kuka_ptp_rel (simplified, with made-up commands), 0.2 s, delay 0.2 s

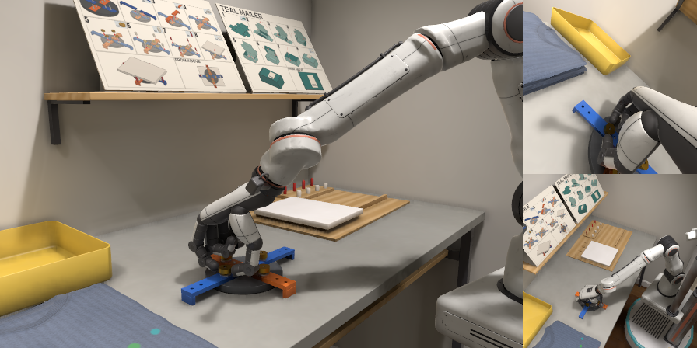R joints -61 18 106 -51 37 58, 414 523 23, 0 0 -100, 90 43 0, 15, tips 24 41 155, 26 92 156, 9 62 105, -14 57 93, -30 55 84. Torso joints 368. Base. Camera -263 913 358, 81 -56 -18, -57 -82 0

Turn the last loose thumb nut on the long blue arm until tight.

PTP_REL {A1 -0.27, A2 0.18, A3 -0.32, A4 -0.47, A5 0.78, A6 -0.14}
GRIP(16.3)
